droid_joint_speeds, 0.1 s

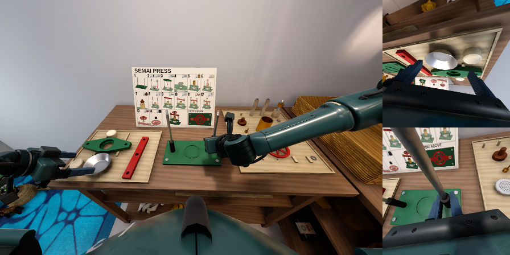R joints 103 31 -122 129 -152 69 107, 464 -76 84, 75 16 -65, 21 -98 1, 18. L joints 111 115 -120 127 -92 51 -18, 354 400 72, 53 -29 -80, 48 88 1, 110. Torso joints 291. Base. Head 2 42. Camera 113 2 466, 74 2 -67, 3 -100 0

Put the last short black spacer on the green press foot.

[-0.28, -0.11, -0.19, -0.16, -0.39, -0.02, 0.20, 1.00, -0.03, -0.01, -0.12, -0.03, -0.06, -0.13, -0.02, 0.00, 0.039, 0.000, 0.000, 0.00, 0.00, 0.00]
